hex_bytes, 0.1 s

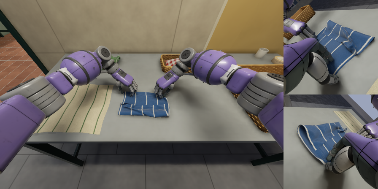R 116 447 386, -3 100 -1, -93 -3 -37, 4, tips 16 38 123, 21 57 125, 4 58 125, -12 54 122. L -83 446 404, 3 100 0, -95 3 32, 42, tips 15 -18 125, 21 -75 126, 4 -75 125, -13 -76 121. Base. Head 0 49. Camera 461, 0 75 66, 100 0 0

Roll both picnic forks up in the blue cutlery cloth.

800800800800800800EC98008008008008008008008008008008008008008008008008008009008017F97F2800800800800800800800800800800800800800800
